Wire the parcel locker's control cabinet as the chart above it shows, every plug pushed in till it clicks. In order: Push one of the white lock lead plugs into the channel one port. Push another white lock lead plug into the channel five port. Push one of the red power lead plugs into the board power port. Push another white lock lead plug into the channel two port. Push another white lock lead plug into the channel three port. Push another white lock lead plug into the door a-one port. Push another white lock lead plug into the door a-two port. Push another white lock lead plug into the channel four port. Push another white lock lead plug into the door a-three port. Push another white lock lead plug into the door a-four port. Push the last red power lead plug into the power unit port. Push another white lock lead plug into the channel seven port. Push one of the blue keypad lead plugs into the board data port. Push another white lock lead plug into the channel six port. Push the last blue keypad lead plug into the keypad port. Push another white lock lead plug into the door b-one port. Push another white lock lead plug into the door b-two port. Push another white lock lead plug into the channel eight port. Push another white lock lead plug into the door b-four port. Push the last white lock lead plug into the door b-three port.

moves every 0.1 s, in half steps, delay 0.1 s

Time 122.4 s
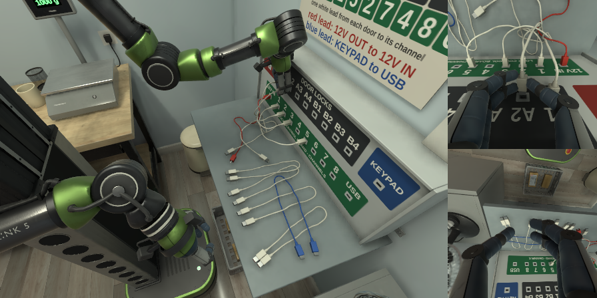C550 R483621292532593518451500587023t500479646i512520647m488520647e380558259 L544610415517598505480498598011t500514644i512485647m488487647e454573394

hold
hold
Lt500489496
Lt500488495i500511496m500511495
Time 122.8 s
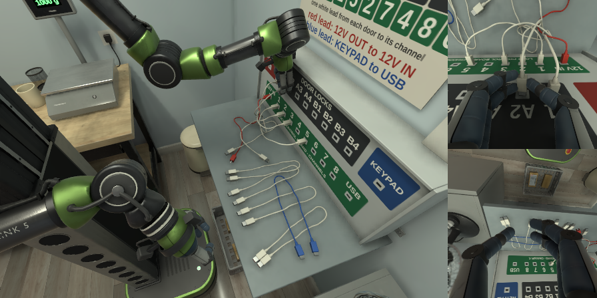C550 R483621292532593518451500587023t500479646i512520647m488520647e380558259 L546609415517598505480498598011t500514644i512485647m488487647e455572395

Lt500487495m500512495
Lt500485493i500513495m500513494
Lt500481491i500516493m500516493
L500500500t500473485i500523490m500523489
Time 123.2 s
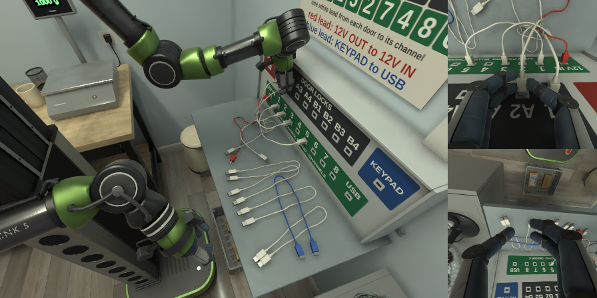C550 R483621292532593518451500587023t500479646i512520647m488520647e380558259 L546609415518598505480498598010t500514644i512485647m488487646e455572395

L503500500t500473484i500524489m500524488
L508500503
L517498506
L524498508
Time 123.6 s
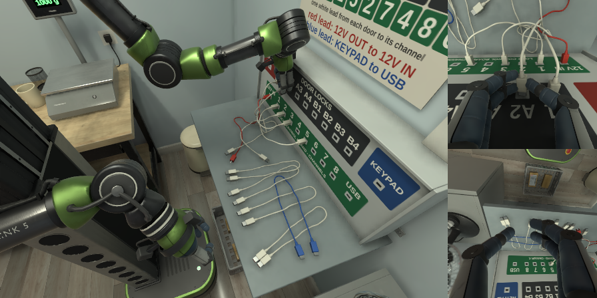C550 R483621292532593518451500587023t500479646i512520647m488520647e380558259 L546610415517598505480498598009t500513643i512486646m488487646e455572395

L528498509
L528500509
hold
L515500505
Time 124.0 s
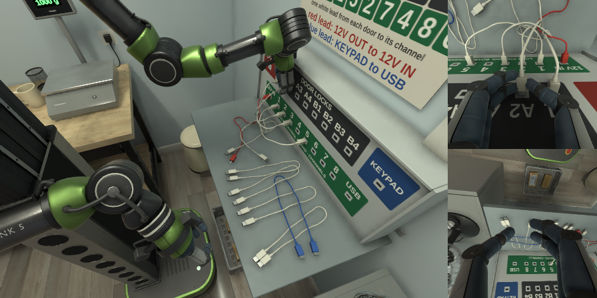C550 R481621292532593518451500587023t500479646i512520647m488520647e380558259 L546609416516599505480499598009t500513643i512485646m488487646e457570395

L507500502
L504500502
hold
hold
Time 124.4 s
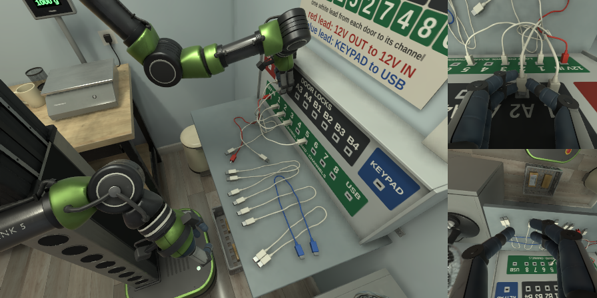C550 R482621292532593518451500587023t500479646i512520647m488520647e380558259 L546609416517598505480499598009t500513643i512485646m488487646e456571395

hold
hold
L504500502t500486494i500513495m500513495
L500500500t500499500i500501500m500501500
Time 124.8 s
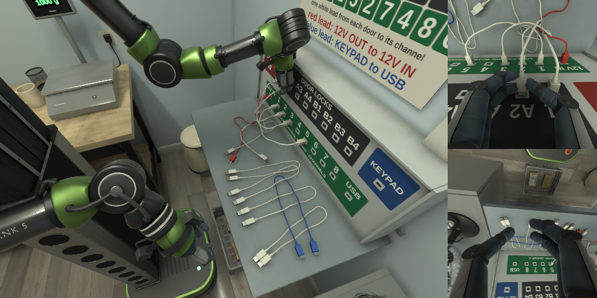C550 R482621292532593518451500587023t500479646i512520647m488520647e380558259 L546609415517598505480499598009t500513643i512485646m488487646e456571395

L499502499t500501500i500499500m500499500
L497506500t500502500i500497500m500497500
hold
hold
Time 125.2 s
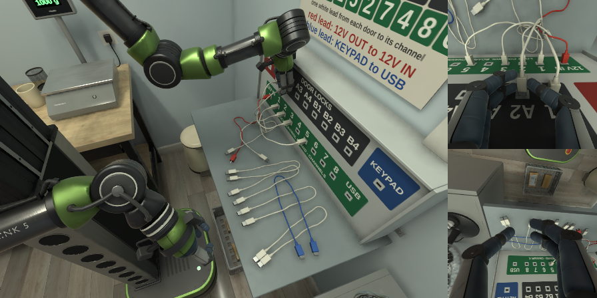C550 R483621292532593518451500587023t500479646i512520647m488520647e380558259 L546610415517598505480499598014t500515644i512483647m488485647e455572395

L496500498
hold
hold
hold
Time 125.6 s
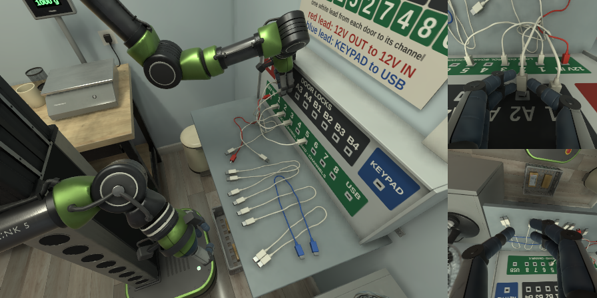C550 R483621292532593518451500587023t500479646i512520647m488520647e380558259 L546610415517598505480499598016t500516644i512482647m488484647e455572395

hold
Lt500499502i500505500m500505500
hold
Lt500501501i500506500m500505500
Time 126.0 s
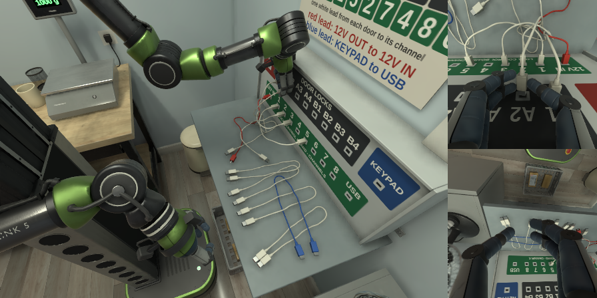C550 R483621292532593518451500587023t500479646i512520647m488520647e380558259 L546610415517598505480499598015t500516644i512482647m488484647e455572395

Lt500495498i500504498m500504498
Lt500483492i500512495m500512495
Lt500472484i500519490m500519490
L499498501t500471483i500522489m500522489
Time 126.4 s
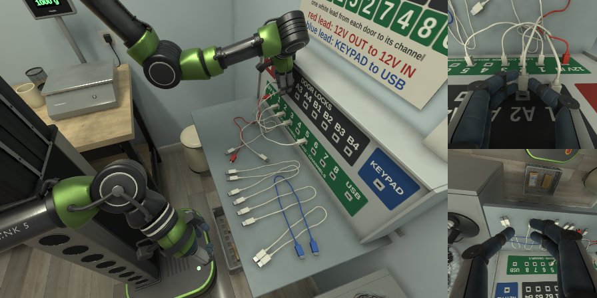C550 R483621292532593518451500587023t500479646i512520647m488520647e380558259 L546610415517598505480499598012t500516645i512486646m488488646e455572394

Lt500472484m500523489
Li500523489
L499498501
L501498501
L508498503
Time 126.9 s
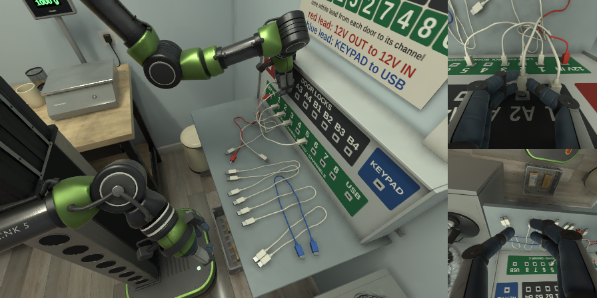C550 R483621292532593518451500587023t500479646i512520647m488520647e380558259 L546610415517598505480499598009t500513644i512486646m488487646e455572395

L514498506
L521498508
L524498508
hold
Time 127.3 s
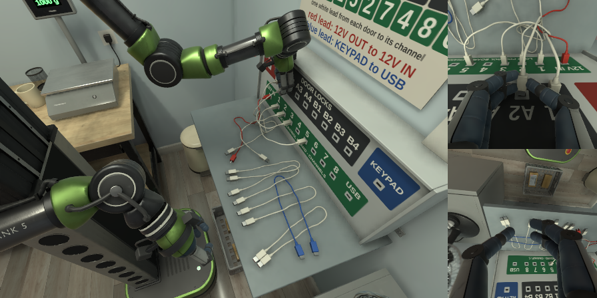C550 R482621292532593518451500587023t500479646i512520647m488520647e380558259 L547610416517598505480498598009t500513644i512486646m488487646e457571395

L515500505
L503502500
L499502499
L499502499
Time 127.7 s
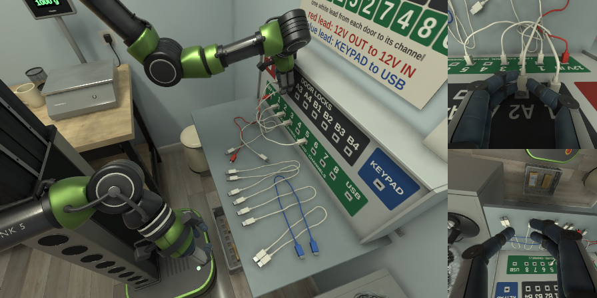C550 R482621292532593518451500587023t500479646i512520647m488520647e380558259 L547610416517598505480499598009t500513644i512486646m488487646e456571395

hold
hold
hold
L500500500t500479489i500518492m500518492
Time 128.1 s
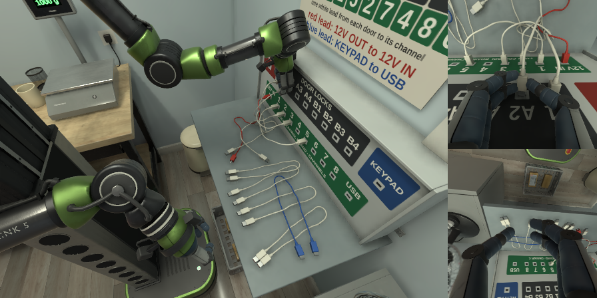C550 R483621292532593518451500587023t500479646i512520647m488520647e380558259 L546610416517598505480499598009t500513644i512486646m488487646e456572395

L499500499t500493497i500506498m500506498
Lt500501500i500499500m500499500
L496500498t500502500i500498500m500498500
Li500498500m500498500
hold
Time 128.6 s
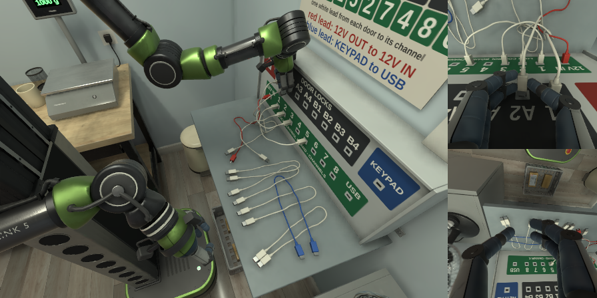C550 R483621292532593518451500587023t500479646i512520647m488520647e380558259 L546610415518598505480499598013t500516644i512484647m488486646e455572395

hold
hold
hold
L496498498
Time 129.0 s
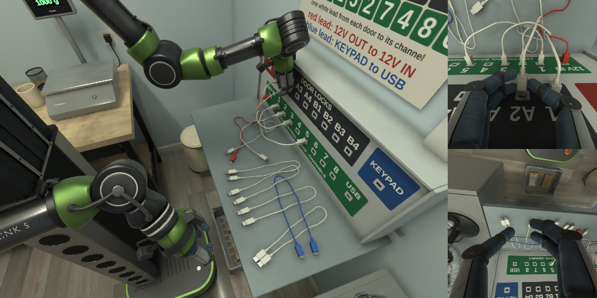C550 R483621292532593518451500587023t500479646i512520647m488520647e380558259 L546610415517598505480499598015t500516644i512483647m488485647e455572395

L494496500
hold
hold
hold
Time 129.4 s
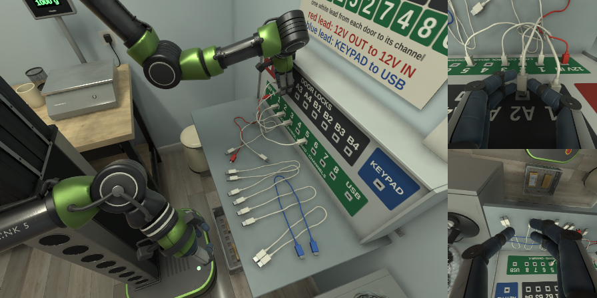C550 R483621292532593518451500587023t500479646i512520647m488520647e380558259 L546610415518598505480499598015t500516644i512483647m488485647e455572394

Lt500500502i500504500m500504500
L499500501t500499502i500505500m500505500
Lt500501501
Li500501500m500501500
Lt500488494i500508496m500508496
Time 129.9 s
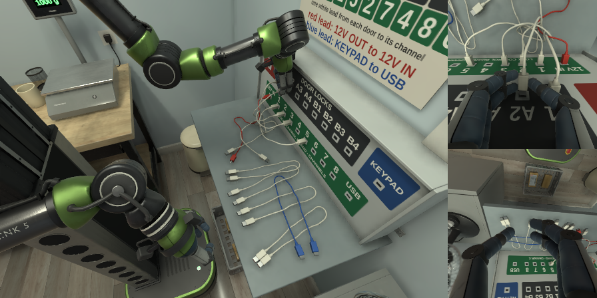C550 R483621292532593518451500587023t500479646i512520647m488520647e380558259 L546610415517598505480498598014t500517646i512486647m488487647e455572395

Lt500476488i500516492m500516492
Lt500470483i500522489m500522488
Lt500472485m500522489
hold
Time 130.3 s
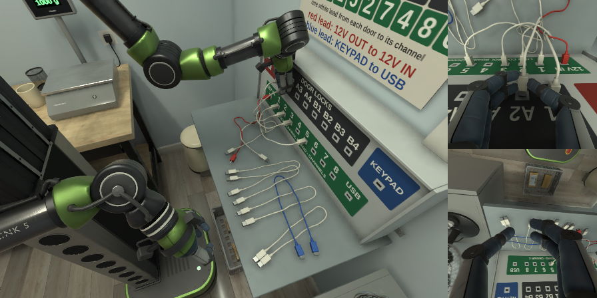C550 R483621292532593518451500587023t500479646i512520647m488520647e380558259 L546610415517598505480499598010t500515644i512487646m488488646e455572395

L500498500t500474486
hold
L506498503
L510498505
L517498506
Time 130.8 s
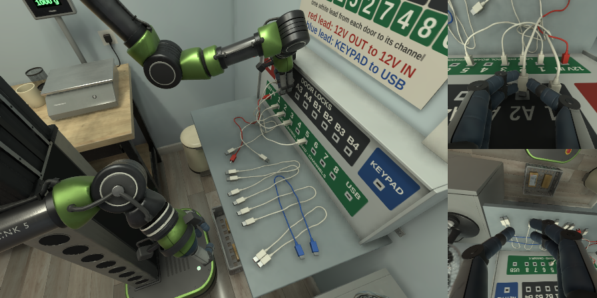C550 R483621292532593518451500587023t500479646i512520647m488520647e380558259 L546610416517598505480498598009t500514643i512487646m488488646e456572395

L521498508
hold
hold
L508500503
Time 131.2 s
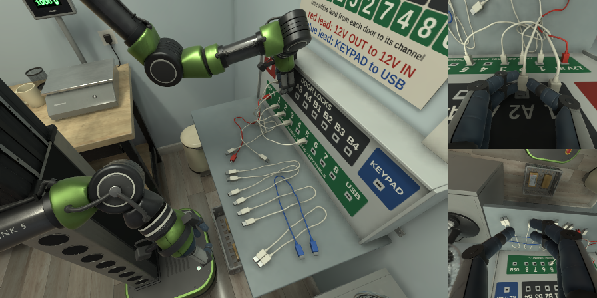C550 R482621292532593518451500587023t500479646i512520647m488520647e380558259 L547610416517598505480499598009t500514643i512487646m488488646e457571395

L497500500
L496500498
hold
hold
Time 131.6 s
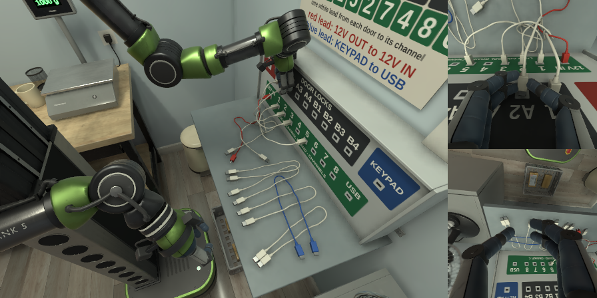C550 R483621292532593518451500587023t500479646i512520647m488520647e380558259 L547610416517598505480499598009t500514643i512487646m488488646e456572395

hold
hold
L497498500
L494498500
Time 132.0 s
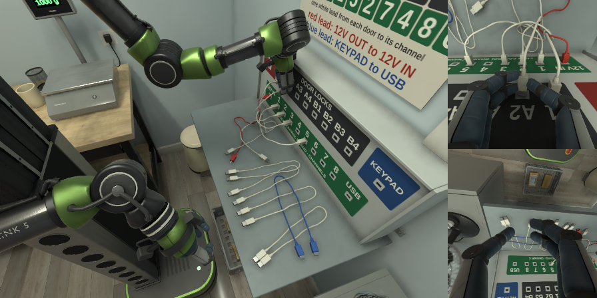C550 R483621292532593518451500587023t500479646i512520647m488520647e380558259 L547610416517598505480499598009t500514643i512487646m488488646e456572395

L494498500493496501500
L494496500486494502500
L494496500480492505500
L494494500479490506500
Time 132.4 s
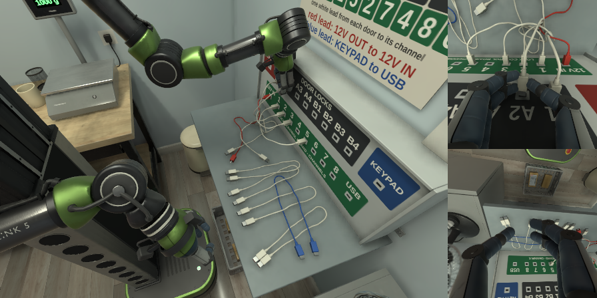C550 R483621292532593518451500587023t500479646i512520647m488520647e380558259 L546610415516599500478504597009t500514643i512487646m488488646e456571396

L496496501483492505500
L497496500
hold
L497498500
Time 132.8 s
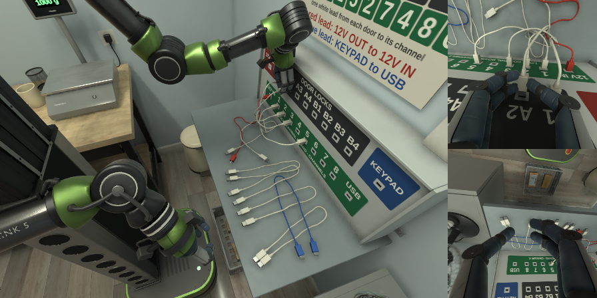C550 R483621292532593518451500587023t500479646i512520647m488520647e380558259 L546610415514599493474510596009t500514643i512487646m488488646e458570397

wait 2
L499500501501500499500
L501500501
L506500503
L508498503
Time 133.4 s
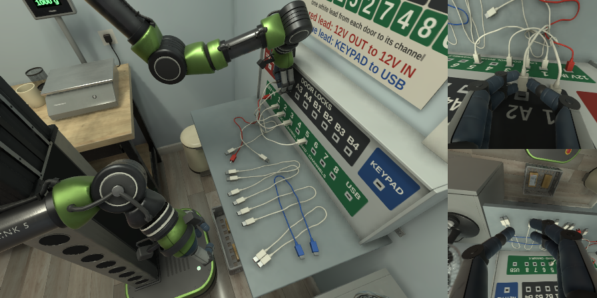C550 R483621292532593518451500587023t500479646i512520647m488520647e380558259 L546610415514599494474510596009t500514643i512487646m488488646e458570397

L511498503
L513498505
hold
hold
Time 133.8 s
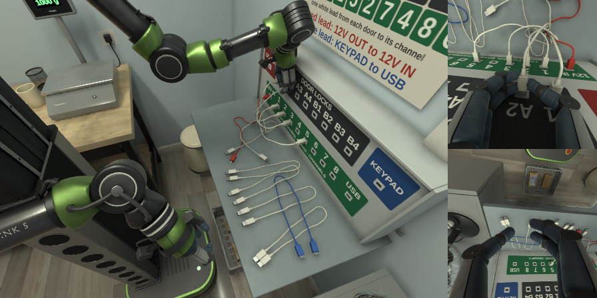C550 R482621292532593518451500587023t500479646i512520647m488520647e380558259 L547610416514599494474510596009t500514643i512487646m488488646e460569397

hold
hold
L507498504502500496500
L507500504
